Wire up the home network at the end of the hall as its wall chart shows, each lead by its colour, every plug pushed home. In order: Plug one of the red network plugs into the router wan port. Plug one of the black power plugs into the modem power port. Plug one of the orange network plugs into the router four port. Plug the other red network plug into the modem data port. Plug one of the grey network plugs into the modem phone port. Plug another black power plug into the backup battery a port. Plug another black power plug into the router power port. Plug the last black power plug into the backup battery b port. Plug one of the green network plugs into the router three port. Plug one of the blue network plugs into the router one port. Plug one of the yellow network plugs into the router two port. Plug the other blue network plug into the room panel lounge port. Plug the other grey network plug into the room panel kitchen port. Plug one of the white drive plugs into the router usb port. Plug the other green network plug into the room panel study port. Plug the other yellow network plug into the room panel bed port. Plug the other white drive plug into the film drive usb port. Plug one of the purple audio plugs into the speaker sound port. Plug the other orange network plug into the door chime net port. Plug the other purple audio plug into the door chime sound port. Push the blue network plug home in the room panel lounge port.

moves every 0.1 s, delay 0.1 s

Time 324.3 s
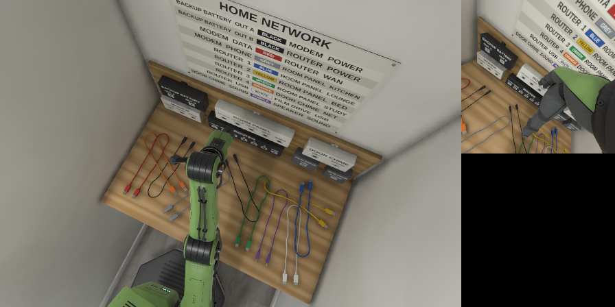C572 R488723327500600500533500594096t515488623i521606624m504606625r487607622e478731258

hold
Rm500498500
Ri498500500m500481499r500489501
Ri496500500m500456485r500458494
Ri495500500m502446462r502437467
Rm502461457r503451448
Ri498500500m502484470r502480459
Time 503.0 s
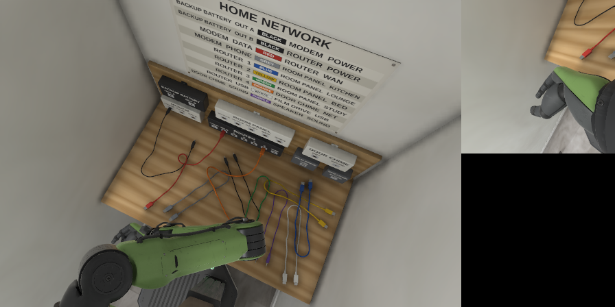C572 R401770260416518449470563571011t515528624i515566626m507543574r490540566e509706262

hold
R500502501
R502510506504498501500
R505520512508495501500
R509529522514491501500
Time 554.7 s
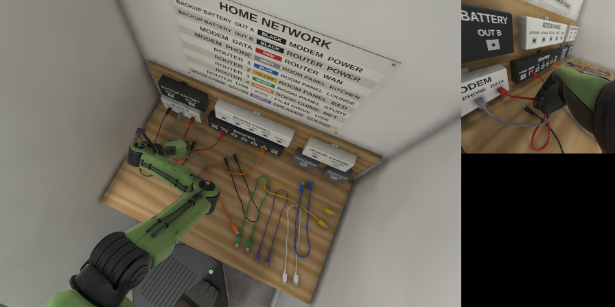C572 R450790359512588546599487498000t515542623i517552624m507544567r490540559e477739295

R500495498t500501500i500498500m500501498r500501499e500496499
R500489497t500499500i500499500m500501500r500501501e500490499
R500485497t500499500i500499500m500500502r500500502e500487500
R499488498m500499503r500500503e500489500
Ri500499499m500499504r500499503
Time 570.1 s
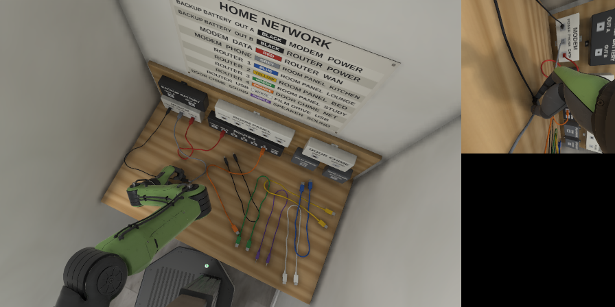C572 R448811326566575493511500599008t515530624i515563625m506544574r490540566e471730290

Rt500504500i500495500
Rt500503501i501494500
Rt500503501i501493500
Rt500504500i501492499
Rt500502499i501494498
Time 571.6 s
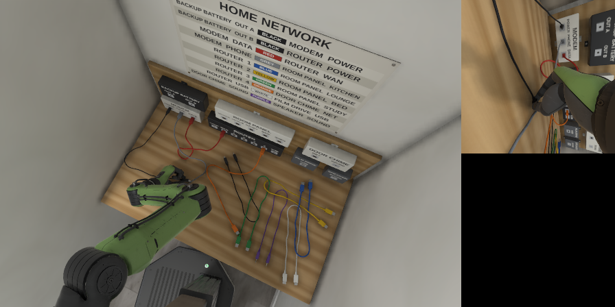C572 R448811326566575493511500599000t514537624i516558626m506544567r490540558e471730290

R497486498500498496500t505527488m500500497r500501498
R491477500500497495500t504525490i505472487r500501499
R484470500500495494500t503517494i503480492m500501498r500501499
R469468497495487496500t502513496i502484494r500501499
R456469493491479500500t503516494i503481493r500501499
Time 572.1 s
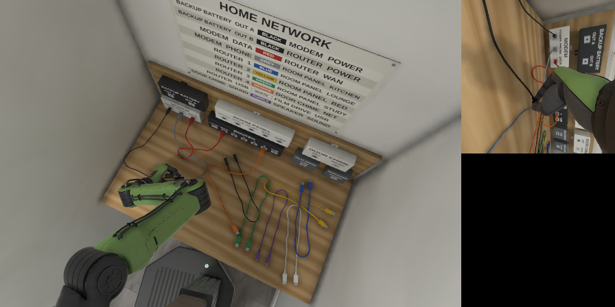C572 R440799326572570499500502600000t515536624i516557626m507545563r490542556e470727294

R449470491490474503500t503515495i503483494
R449472490492473505500t503517494i503482493
R454476493495477507500t503520493i504479491
R463481496498483508500t503523491i504476489
R477490498499490506500t503521492i504478491
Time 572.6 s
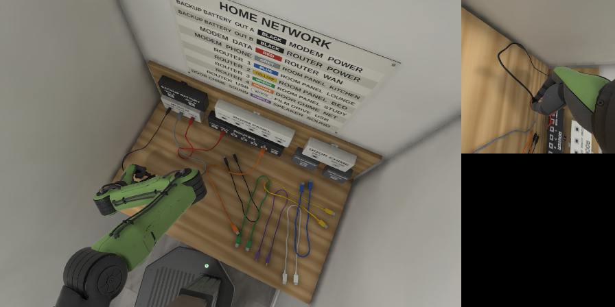C572 R417786323562576518461511591000t515536624i516557626m507545563r490543555e467723300

Rt503514495i502485494
hold
R501500500
Ri502485495
hold
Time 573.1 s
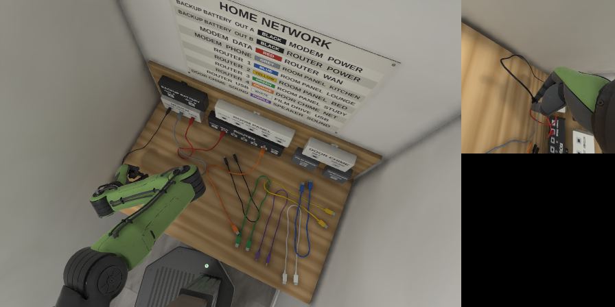C572 R413784323558578521455510589000t516535624i516557626m507545563r490543555e467721302

B500500497
B500500487
B500500471
R501500500 B500500456
B500500444
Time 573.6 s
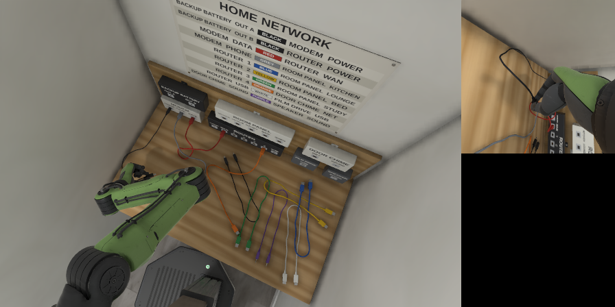C572 R423784324560578516462510592000t516536624i516557626m507545563r490543555e474721299

R502500500 B500500434
B500500428
B500500426
B500500426
B500500430
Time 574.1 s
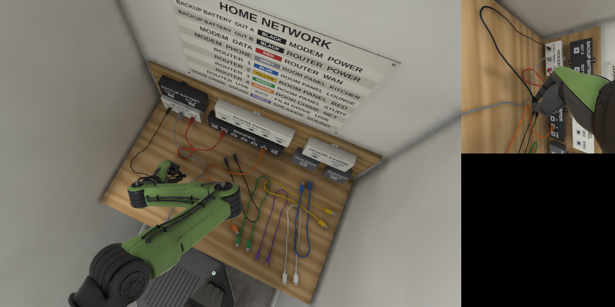C572 R456785323562578500487510599000t516536624i516557626m507545563r490543555e499721286

B500500438
B500500449
B499500461
B499500476
R499500500t501514495 B500500490
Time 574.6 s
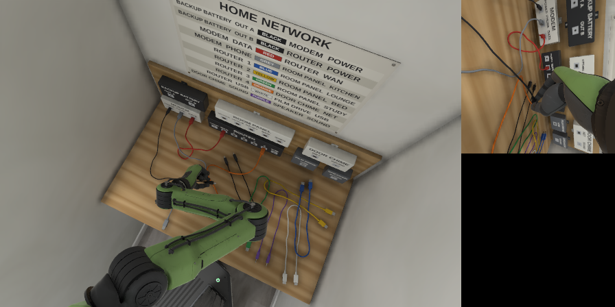C572 R477785318561578490504510599000t516536624i516557626m507545563r490543555e512721275

R498499501
hold
R499500500
hold
hold
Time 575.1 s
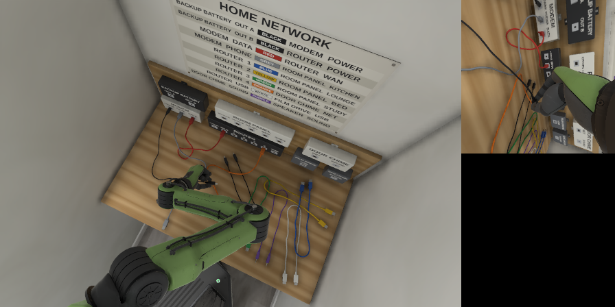C572 R477785318561579489504510599000t516536624i516557626m507545563r490543555e513721274

hold
hold
R494497510501495501500
R489494521502490501500
R481491533503484502500
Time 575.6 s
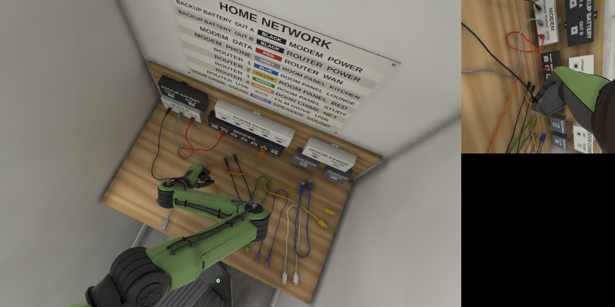C572 R475783322561579495497509600000t516536624i516557626m507545563r490543555e513720276

R475489540504479503500
R470487544504475503500
R467485545505474503500t501517494i504481492
R464483545506473503500t501520493i504478491
R463482545506473503500t501523491i503476489
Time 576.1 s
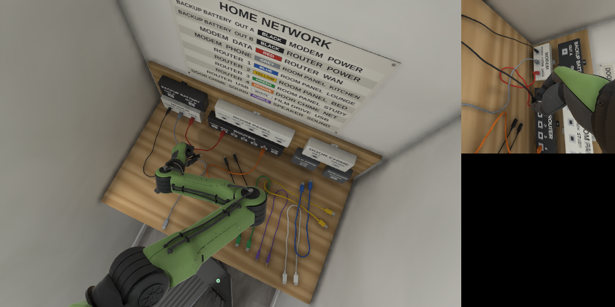C572 R461777343554581522460502592000t515536624i519557626m507545563r490543555e511714284

R463480544507473502500t504526489i502474487
R462479543508473503500t506528488i504471486
R462478543510473503500t507529487i505470485
R464479543511474504500
R469482543512477506500i506471485
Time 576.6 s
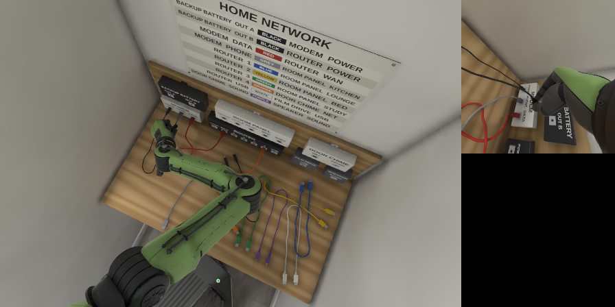C572 R441767367532577556422488561000t513536624i516556626m507545563r490543555e508711292

R476487542511481507500
R489496536509489506500
R501503528505496505500
R506505520503499504500
R506504514t507526489i505474487
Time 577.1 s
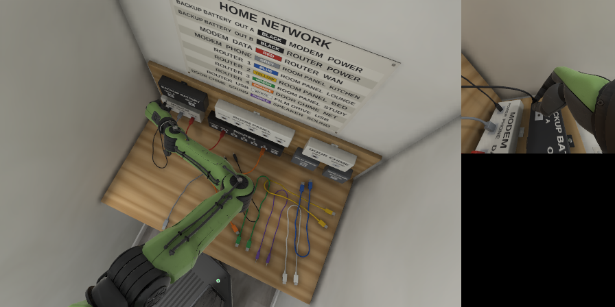C572 R434764386511569571413472540000t514536624i516556626m507545563r490543555e502716294

R503502508501500501500t506518494i503482493r500501500
Rt505515495i502486495
hold
hold
Rt502515495
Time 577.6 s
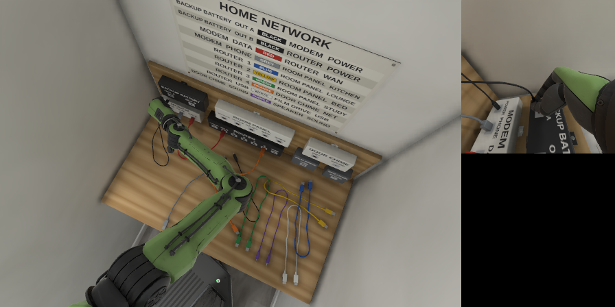C572 R435765388510569572413471540000t517535624i516557626m507545563r490544555e501718294

hold
R501499502502499498500
R502499504504497495500
R502500503503497495500
hold
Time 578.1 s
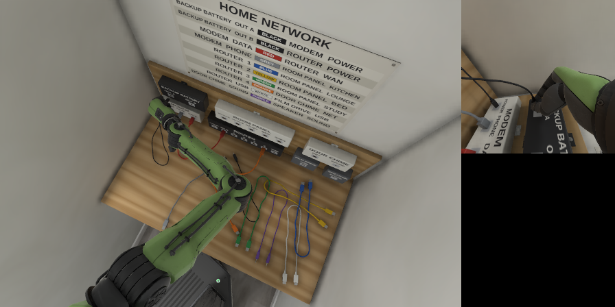C572 R435764390511566575411473536000t517535624i516557626m507545563r490544555e500718294

hold
R501500500501501496500
R501500501502502494500
R501500503502501496500t501515495
R502500504
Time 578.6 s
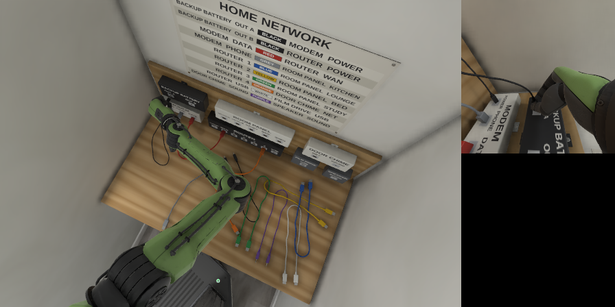C572 R436765390515563576410478537000t517535624i516557626m507545563r490544555e500719294

R502500504
R502500504
R502500504500501500500t500516495i503483494
Rt500519493i504481492
R502501503500500500500t500521492i504477490
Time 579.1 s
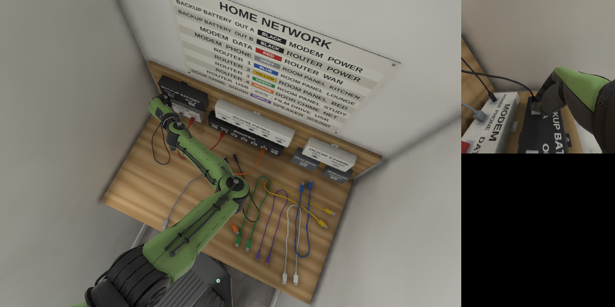C572 R436764391516562577410478537000t518536624i516557626m507545563r490544555e499720294

Rt500524490i503474488
Rt501527489i501472486
Rt502529487i504470484
hold
hold
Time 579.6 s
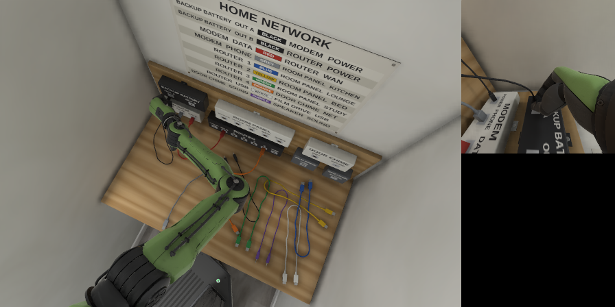C572 R437765392515562577410478536000t516536624i516556626m507545563r490544555e499720294

Ri506471485
R502500502t504536481i507465480
R503500503t505538480i508464478
R504501504i508463478
R505501505t504537480
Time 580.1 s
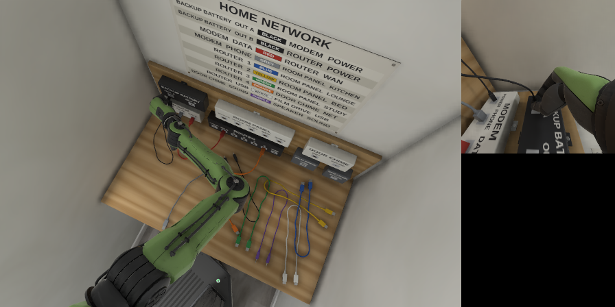C572 R437764392515562577410477536000t517536624i516556626m507545563r490544555e499719294

R505501505
R505501505500501500500
hold
R504502504
hold
R505502504
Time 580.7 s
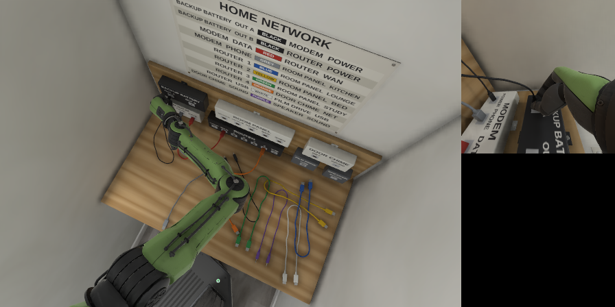C572 R437764392515562577410477536000t517537624i516557626m507545563r490544555e499719294

R506502506
R508503507
R509503509
R509503509500501500500
R509504509t503536481i508461477
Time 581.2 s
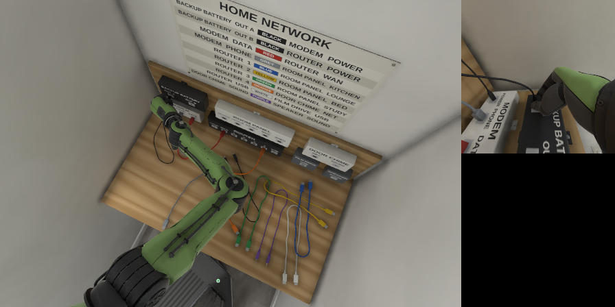C572 R438764393514562577410476536000t517537624i516557626m507545563r490544555e499719295

hold
hold
R507503506
R507503506500501499500t501523490i504475488
R506502505t500504499i500495499
R505502504500501500500t500499500i500501500
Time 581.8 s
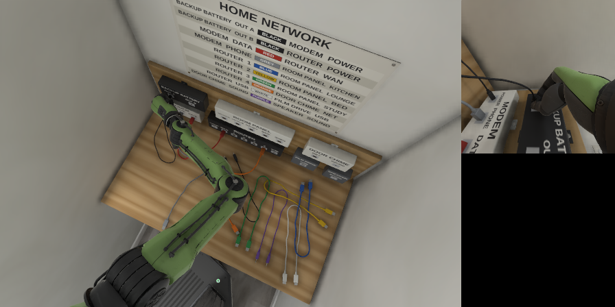C572 R438765393514562577410476536000t517537624i517558626m507545563r490544555e499719295

Rt499497500i499502500
R503502503t499496500i500502499
Rt499494500i499504499m500500502r500499502
R501500499500500500500t499496500i499502498r500498506
Rm500499507r500497506
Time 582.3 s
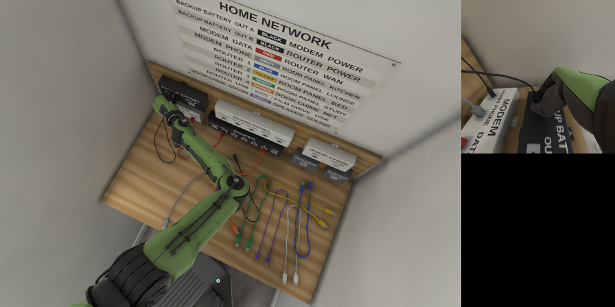C572 R439765395514562577410476537006t517533624i516564626m507545563r490543556e499719295

R499498498t499499500i500499499m500499504r500498507
R498493495499500499500m500498505r500499505
R498487489498500498500i500498500m500499504
R499482483496500498500
R497479479495501497500m500500502r500500501
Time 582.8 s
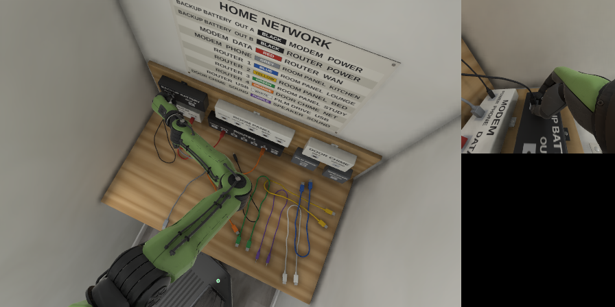C572 R439763392515563576410478537008t516531624i515564625m507542571r490540565e501715295

R495478475495503496500m500501502
R494482477496504496500
R496490486
hold
hold
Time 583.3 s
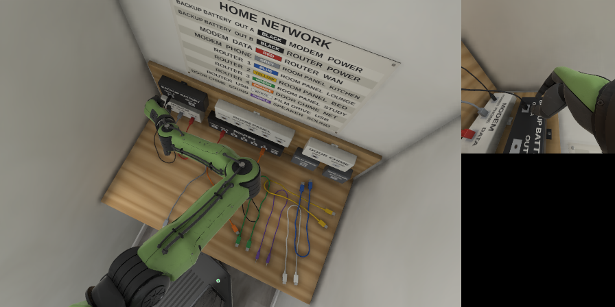C572 R437753382521567571410485541008t516530624i515563625m507543574r490540566e507697301

hold
hold
R501501497498504503500
R503503494495509507500
R506505492493515512500
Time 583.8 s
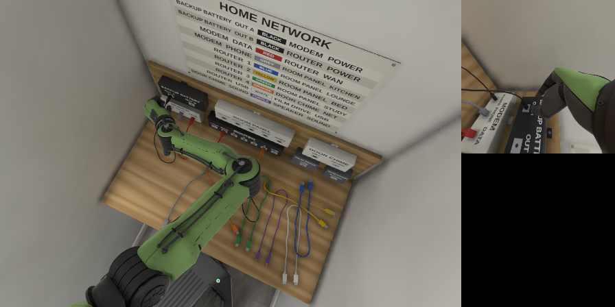C572 R438754381522569569412483545008t516530624i515563625m507543574r490540566e507697301

R509507491492520515500
R513509490492523516500
R517511490492524517500
R519513489493525517500
R521514488494526518500
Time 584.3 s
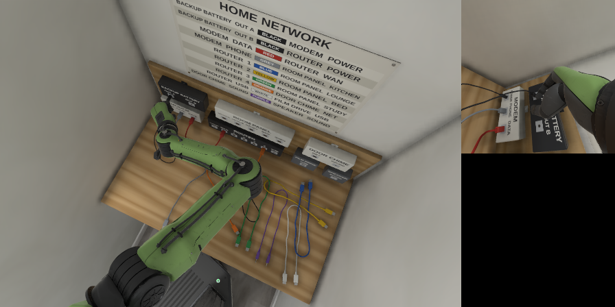C572 R443759376523583551439472574008t516530624i515563625m507543574r490540566e508696300

R523515488495527518500
R524516488497526517500
R525518486498527517500
R527518485499527517500
R528518485500526518500
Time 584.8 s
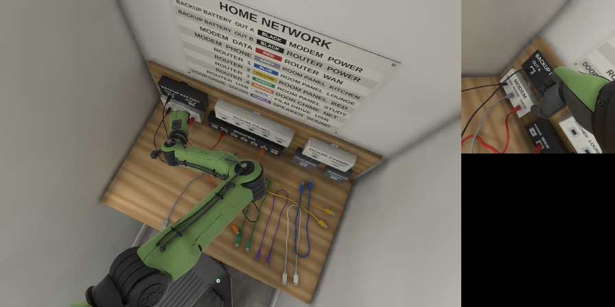C572 R456768368513593534497466594008t516530624i515563625m507543574r490540566e510697297

R530519484501526518500
R531520483502527517500
R532522482502527517500
R533523480503527517500
R534523478504527516500
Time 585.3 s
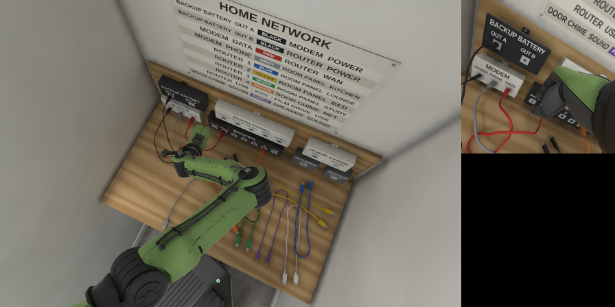C572 R470778361500594533546471584008t516530624i515563625m507543574r490540566e513698294

R536525475504527516500
R536526473505527516500
R536526471505527516500
R532527472504524515500
R521529481501517513500
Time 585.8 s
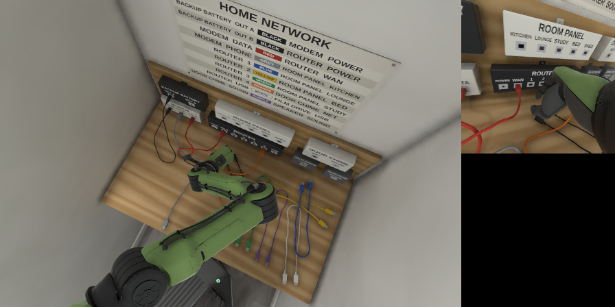C572 R489791348490589544587486548008t516530624i515563625m507543574r490540566e518704284

R508530493499509510500
R500526500497504505500
R497519501497501501500
R497510501498500500500
hold
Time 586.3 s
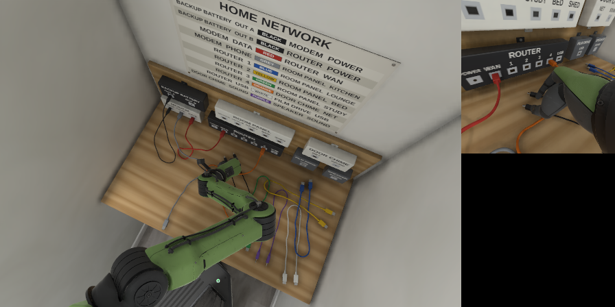C572 R494804343485588545595500532008t516530624i515563625m507543574r490540566e517716274

hold
hold
hold
R499506502499500500500
R498512504498499499500
R498513504497499499500
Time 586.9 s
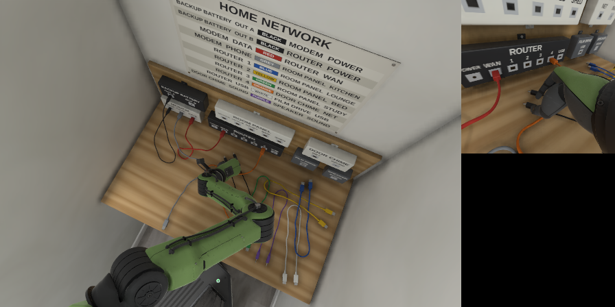C572 R494806344485589544595500532008t516530624i515563625m507543574r490540566e516718273

R499510503
R499507502499500500500
R500505501
hold
R500501500500500500500t500501500i500499500
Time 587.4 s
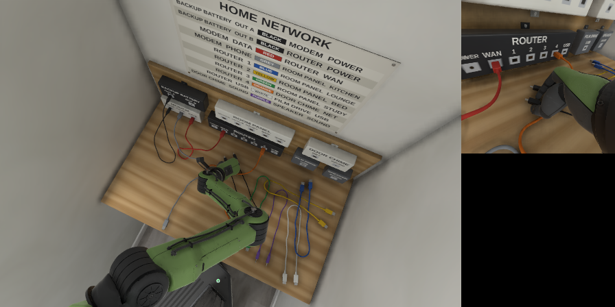C572 R493811345485590540594501533008t516530624i515563625m507543574r490540566e513723272

Rt500509498i501491498m499500499r500500498
Rt501519494i503482494m500500497r500500497
Rt502527489i505475489r500500497
Rm500500497r500500497
Rt502520492i504480491m500500497r500500497
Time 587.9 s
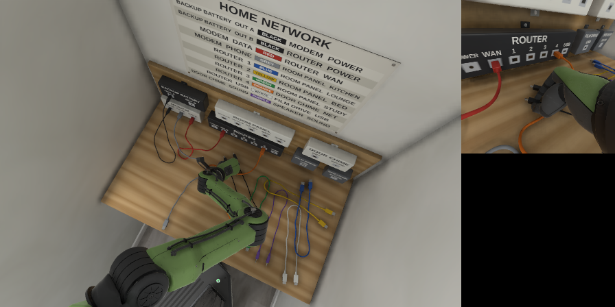C572 R493811345485590540594501533000t516536623i516557624m507543571r490540563e513723272

Rt501512496i502488495m500500497r500500497
Rt500507498i501492497m500500497r500500497
Rm500500497r500501497
R500494499501500500500m500500497
R501483498503500500500m500500497r500501498
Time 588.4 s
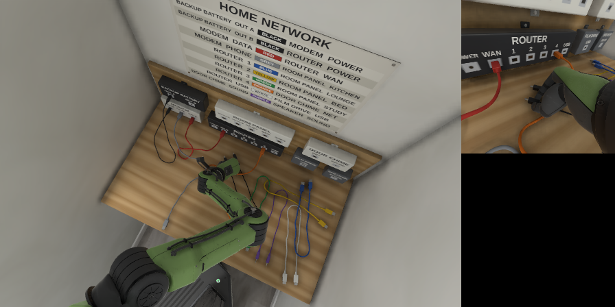C572 R493811345485590540594501533000t516536623i516558624m507544567r490541558e513723272

R499471497506502500500t501510497i502490497r500501498
R495462497508505498500m500501498
R486460503509512495500t501511497i502489497r500501499
R477462513507521491500t502514496i502486495
R471469520503528492500t502517494i502483493
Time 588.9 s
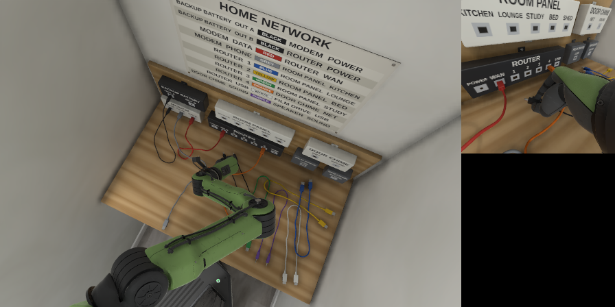C572 R491794346496585553598492521000t516536623i517558625m507545563r490543556e513719278

R469477522499530497500t502519492i503481491
R470490522498531503500t503522491i504478490
R471504522499530508500t503520492i504480491
R476517522502526511500t503516494i503484493
R485525522505521511500t503519492i502481491
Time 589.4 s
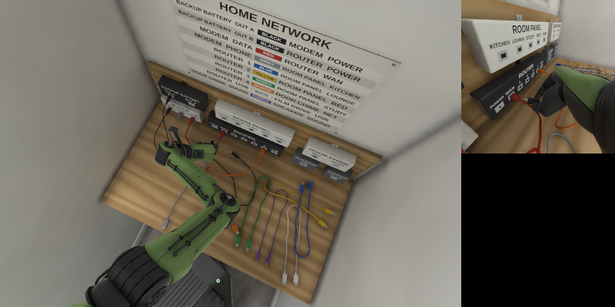C572 R476789357521586546594495467000t516536623i517557624m507545563r490543555e483737288

R495524521506514508500t503522491i503478490
R503515521504506505500t504524489i505476488
R507508518
R507505515501499502500
R504503509t503521491i503479490
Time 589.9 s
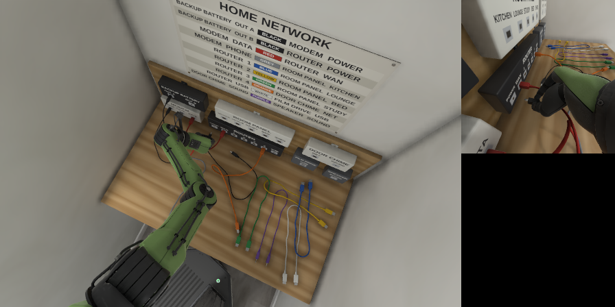C572 R475797367520586548587507451000t516537623i517558624m507545563r490543555e473737293

R501501504t502513496i502487495m500501499r500501500
R500500501500500500500t502508497i500490496
hold
Rt503509497i500490497
Ri501491497m500500501
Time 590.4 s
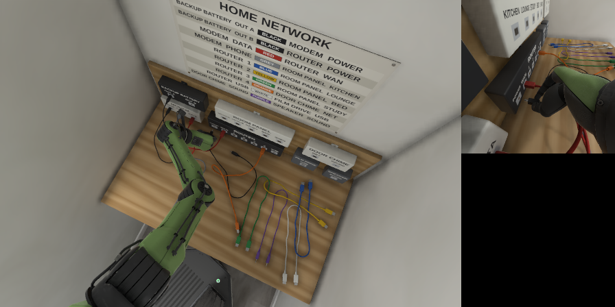C572 R476798370519586548587508452001t516536623i517558624m507546562r490544555e472736294

hold
Rt502511497i501489496
R502499503500501500500
R503498507
R503498509501501501500
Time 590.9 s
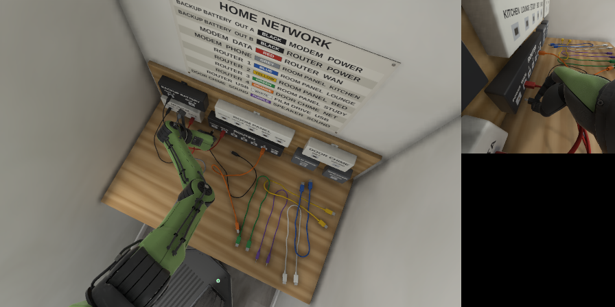C572 R476798370519586548587508451001t516536623i516558625m507546563r490544555e472736295

R502499507
R502500505
R502500504
Rt503512496i502488496
Rt504515495i503485494
